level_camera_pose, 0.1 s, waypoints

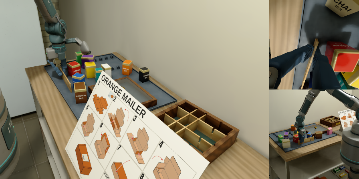R -356 532 1021, 1 100 -1, 87 0 50, 4. Base. Camera 565, 2 51 86, 100 -4 0
R411633505501600499587500550004 B500500500

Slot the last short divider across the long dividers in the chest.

R412618505501600500587499550000 B500499500
